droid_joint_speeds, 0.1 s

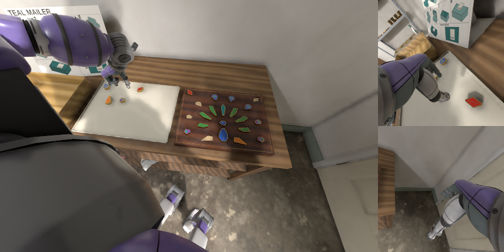R joints 120 93 -67 130 -100 84 -134, 401 -359 342, 1 0 -100, 99 -17 1, 96, tips 15 -12 123, 21 106 124, 4 106 125, -13 107 122. L joints 98 91 -101 102 55 -87 134, 308 581 73, 0 0 -100, 40 -92 0, 31, tips 15 -15 124, 15 -79 126, 6 -43 74, -10 -40 66. Torso joints 433. Base. Head 37 62. Camera 137 39 517, 38 29 -88, 61 -79 0

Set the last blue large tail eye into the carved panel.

[0.00, 0.00, 0.00, 0.00, 0.00, 0.00, 0.00, 0.00, 0.000, 0.000, 0.000, 0.000, 0.000, 0.000, 0.000, 0.000, 0.000, 0.000, 0.000, 0.000, -0.12, -0.04, 0.07, -0.97, 0.32, 0.30, -0.40, 0.67, 0.000, 0.000, 0.000, 0.000, 0.000, 0.000, 0.000, 0.000, 0.000, 0.000, 0.000, 0.000, 0.000, 0.000, 0.000, 0.00, 0.00, 0.00]
